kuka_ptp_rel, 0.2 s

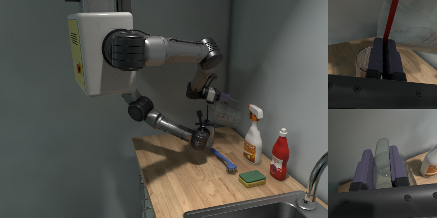R joints 87 -13 -136 70 -145 92 -45, 629 25 268, 87 -45 -23, -46 -89 0, 22. L joints 24 -10 -57 53 -77 -99 -75, 518 31 140, 69 72 8, 72 -70 0, 5. Torso joints 618. Base. Camera -215 -1036 663, 40 86 -32, 91 -42 -2

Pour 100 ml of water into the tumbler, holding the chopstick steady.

R: GRIP(0.4)
L: GRIP(6.0)
